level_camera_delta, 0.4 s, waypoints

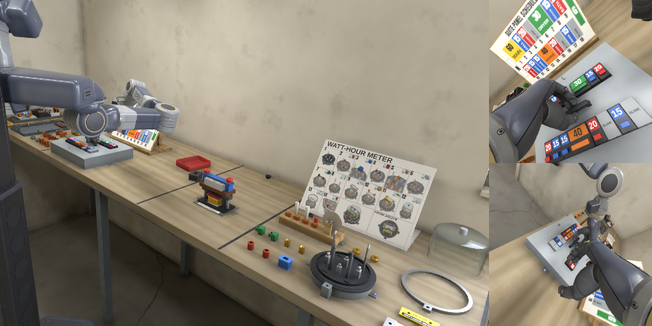R -544 485 1619, 3 100 7, -92 0 40, 58, tips 15 10 124, 24 83 125, 7 83 126, -10 40 66, -22 39 59. L -708 575 1735, -6 100 -7, -61 -9 -78, 13, tips 15 -31 124, 24 -59 125, 6 -60 125, -10 -43 56, -22 -41 51. Base. Camera 658, 3 34 94, 100 -9 0

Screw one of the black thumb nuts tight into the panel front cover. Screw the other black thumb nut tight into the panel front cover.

R507542499511434500501t500500500i500500500m500500500r500500500l500500500 L466444489501461497545t500521500i500476500m500476500r500503507l501502505 B500500500
